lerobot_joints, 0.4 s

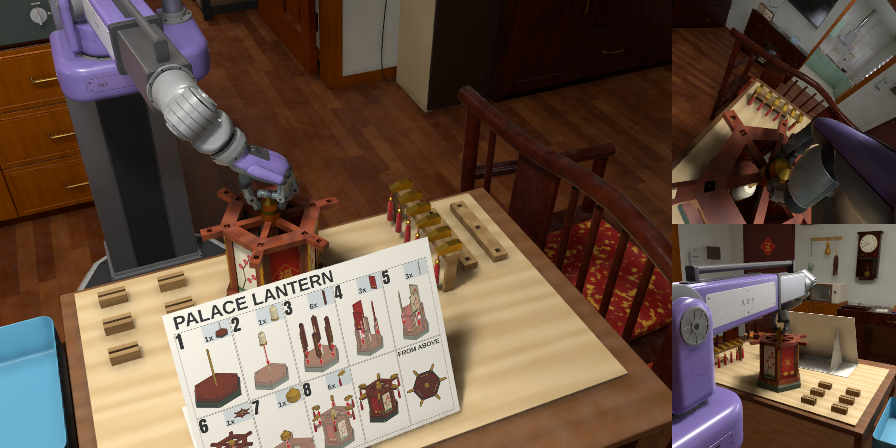R joints -6 93 181 36 -83 -76, 711 178 1033, 0 0 -100, 16 99 0, 26, tips 15 25 122, 24 65 123, 7 66 123, -8 31 78, -18 32 70. Torso joints 703. Base. Camera 1679 -77 1803, -72 28 -64, 37 93 -1
{"j1.pos": -5.6, "j2.pos": 92.7, "j3.pos": 180.7, "j4.pos": 35.8, "j5.pos": -83.2, "j6.pos": -76.2, "grip.pos": 27, "thumb_x.pos": 15.1, "thumb_y.pos": 25.4, "thumb_z.pos": 122.1, "index_x.pos": 23.9, "index_y.pos": 65.4, "index_z.pos": 123.0, "middle_x.pos": 6.6, "middle_y.pos": 66.5, "middle_z.pos": 123.0, "ring_x.pos": -8.4, "ring_y.pos": 31.3, "ring_z.pos": 78.1, "little_x.pos": -18.0, "little_y.pos": 31.9, "little_z.pos": 70.3, "t1.pos": 703.5, "forward.pos": 0.0, "left.pos": 0.0, "turn_left.pos": 0.0}

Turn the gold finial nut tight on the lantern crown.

{"j1.pos": -8.1, "j2.pos": 92.9, "j3.pos": 124.8, "j4.pos": 25.2, "j5.pos": -65.4, "j6.pos": -44.7, "grip.pos": 9, "thumb_x.pos": 16.4, "thumb_y.pos": 40.3, "thumb_z.pos": 118.8, "index_x.pos": 23.4, "index_y.pos": 60.5, "index_z.pos": 122.0, "middle_x.pos": 6.5, "middle_y.pos": 59.8, "middle_z.pos": 120.7, "ring_x.pos": -8.3, "ring_y.pos": 29.7, "ring_z.pos": 72.1, "little_x.pos": -15.6, "little_y.pos": 30.6, "little_z.pos": 64.3, "t1.pos": 703.4, "forward.pos": 0.0, "left.pos": -0.1, "turn_left.pos": 0.0}
